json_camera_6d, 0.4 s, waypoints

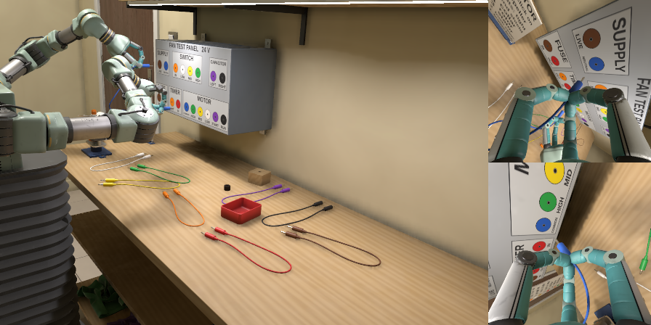R -306 -201 1556, 49 45 75, -64 76 -4, 1, tips 0 -6 131, 9 4 133, -9 4 133. L -404 -381 1642, 64 53 56, 45 -85 28, 1, tips 0 6 129, 9 -4 133, -9 -4 132. Base. Camera 533, 5 -95 -31
{"right": {"position": [-0.306, -0.201, 1.556], "rotation": [0.588, 0.464, -0.662, -0.645, 0.763, -0.037], "gripper": 0.001, "thumb": [0.000, -0.006, 0.131], "index": [0.009, 0.004, 0.133], "middle": [-0.009, 0.004, 0.133]}, "left": {"position": [-0.404, -0.381, 1.642], "rotation": [-0.623, -0.075, 0.779, 0.453, -0.846, 0.280], "gripper": 0.001, "thumb": [0.000, 0.006, 0.129], "index": [0.009, -0.004, 0.133], "middle": [-0.009, -0.004, 0.132]}, "base": [0.000, 0.000, 0.000]}

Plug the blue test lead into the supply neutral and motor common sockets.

{"right": {"position": [-0.276, -0.207, 1.580], "rotation": [0.590, 0.468, -0.658, -0.641, 0.767, -0.031], "gripper": 0.000, "thumb": [0.000, 0.000, 0.128], "index": [-0.003, -0.002, 0.124], "middle": [0.003, -0.002, 0.124]}, "left": {"position": [-0.377, -0.387, 1.663], "rotation": [-0.624, -0.075, 0.778, 0.448, -0.850, 0.277], "gripper": 0.000, "thumb": [0.000, 0.001, 0.127], "index": [-0.005, 0.003, 0.122], "middle": [0.004, 0.002, 0.122]}, "base": [0.000, 0.000, 0.000]}
